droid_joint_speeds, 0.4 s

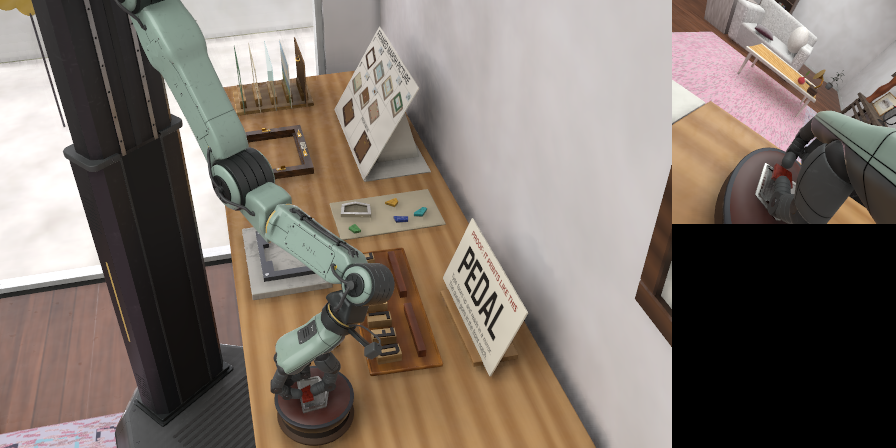R joints 7 30 58 -31 -107 120, 595 -173 918, 0 0 -100, -65 -76 0, 6, tips 23 38 129, 24 72 131, 8 54 76, -13 52 67. Torso joints 825. Base. Camera 1246 -785 1979, -54 59 -60, 76 65 -4

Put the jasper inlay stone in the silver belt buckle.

[0.00, 0.01, -0.08, 0.01, 0.06, 0.03, 1.00, 0.000, 0.000, 0.000, 0.000, 0.000, 0.000, 0.000, 0.000, 0.000, 0.000, 0.000, 0.000, 0.000, 0.000, 0.000, 0.000]
